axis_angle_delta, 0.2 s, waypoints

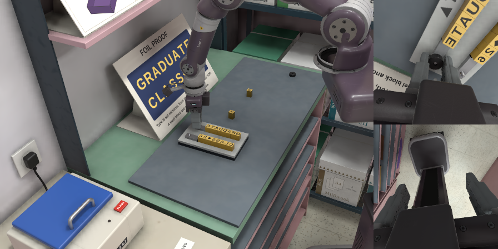R 237 -97 1153, 0 0 -100, 0 -100 0, 94. L 232 569 916, 0 0 -100, -99 13 0, 24. Base. Camera -892 524 1783, 79 6 -61, 2 -100 -7

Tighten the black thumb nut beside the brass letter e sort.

right position: 0.1 0.0 0.0; rotation: 0.79 -0.25 0.56 0.1
left position: 0.0 -0.1 0.0; rotation: -0.01 0.01 -1.00 4.2; gripper: 2.9
base: 0.0 0.0 0.0
